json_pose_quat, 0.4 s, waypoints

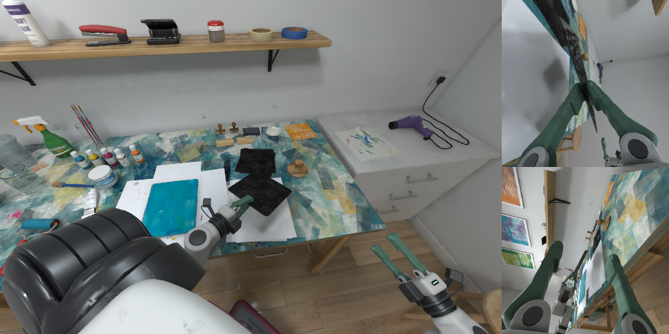R 486 -147 135, 55 84 0, 0 0 -100, 70. L 382 252 123, 98 -6 -20, 20 1 98, 1. Camera 114 47 654, 55 40 -73, 59 -81 0
{"right": {"position": [0.486, -0.147, 0.135], "rotation": [0.678, -0.677, 0.200, -0.203], "gripper": 0.070}, "left": {"position": [0.382, 0.252, 0.123], "rotation": [0.466, 0.559, 0.537, 0.427], "gripper": 0.001}}

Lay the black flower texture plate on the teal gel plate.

{"right": {"position": [0.487, -0.147, 0.135], "rotation": [0.678, -0.677, 0.201, -0.203]}, "left": {"position": [0.296, 0.368, 0.117], "rotation": [0.327, 0.435, 0.680, 0.491], "gripper": 0.000}}
